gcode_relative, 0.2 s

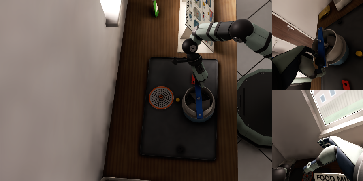R 554 -108 1154, 14 97 -20, 99 -12 8, 81, tips 13 -10 103, 18 89 104, 3 90 105, -11 90 102. L 480 201 918, 0 1 -100, 58 -81 0, 11, tips 14 -22 91, 16 -54 92, 5 -37 52, -8 -36 47. Base. Camera 494 952 2463, 16 -40 -90, -99 -11 -13

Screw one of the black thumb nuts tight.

T2 G91 G1 X0.2 Y0.0 Z-0.4 A0.0 B0.1 C-8.5 S0.0
